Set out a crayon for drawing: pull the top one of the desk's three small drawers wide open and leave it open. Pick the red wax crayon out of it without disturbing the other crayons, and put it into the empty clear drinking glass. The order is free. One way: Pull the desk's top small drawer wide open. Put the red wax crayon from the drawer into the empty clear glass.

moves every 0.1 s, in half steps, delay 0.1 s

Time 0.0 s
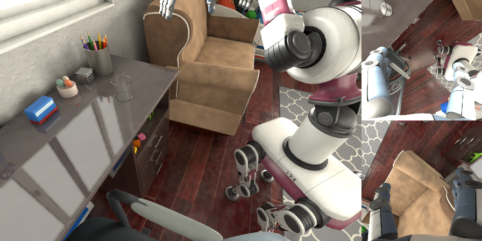C545 R586553484500600500410500456126t500425645i523574647m500574647r477574647e665501494 L509542402500600500590500544126t500576645i523426647m500426647r477426647e564510453

hold
Le509492496
Le522480489
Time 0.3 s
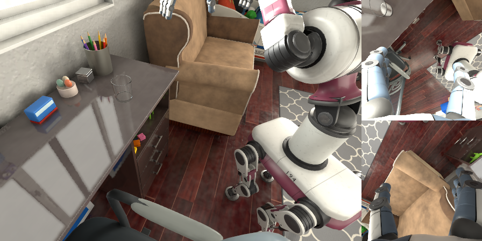C545 R586553484500600500410500456126t500425645i523574647m500574647r477574647e665502494 L509542401500600500590500544126t500576645i523426647m500426647r477426647e565509452

Le527472482
L501506485497504496500t500492500i500509500m500509500r500509500
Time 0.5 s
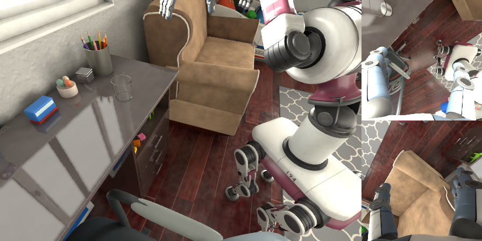C545 R586553484500600500410500456126t500425645i523574647m500574647r477574647e665502494 L509542402500600500590500544126t500576645i523426647m500426647r477426647e568506451

L503518459494510490500t500488500i500512500m500512500r500512500e466508496
L501532436490514484500t500489500i500511500m500511500r500511500e439518496
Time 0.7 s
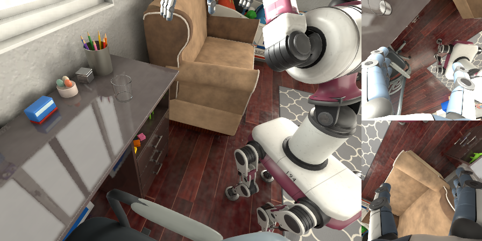C545 R587553484500600500410500456126t500425645i523574647m500574647r477574647e665501494 L510545396505600497592497539114t500567646i523436647m500436647r477436647e565506450

L502540422486518479500t500491499i500511499m500511499r500511499e440510485
L505546411482522477500t500493500i500511500m500511500r500511500e438518486
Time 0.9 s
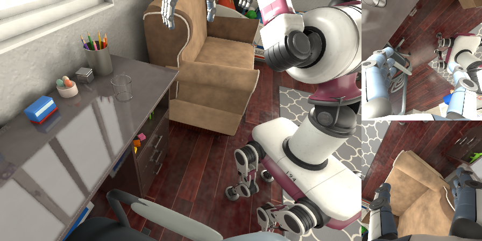C545 R586553484500600500410500456126t500425645i523574647m500574647r477574647e665501494 L510548389510599493593493535107t500564645i523440647m500440647r477440647e559507448

L505556411480524478500t500494500i500511500m500511500r500511500e433534495
L502564418479524480500t500493500i500512500m500512500r500512500
